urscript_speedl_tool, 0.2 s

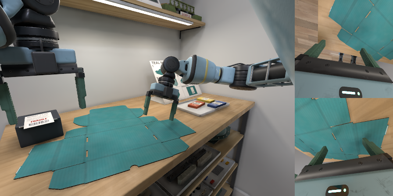R 46 215 520, -23 91 -34, 90 33 27, 110. L -202 97 271, 0 100 0, 73 0 68, 110. Base. Camera 1086, 0 26 96, 100 1 0

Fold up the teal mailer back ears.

speedl(in_tool([-0.025, -0.105, 0.032, -0.48, 0.20, -0.14]), a=5) # right
rq_move(0) # right
speedl(in_tool([0.000, 0.000, 0.000, 0.00, 0.00, 0.00]), a=5) # left
rq_move(0) # left
set_base([0.000, 0.000, 0.00])
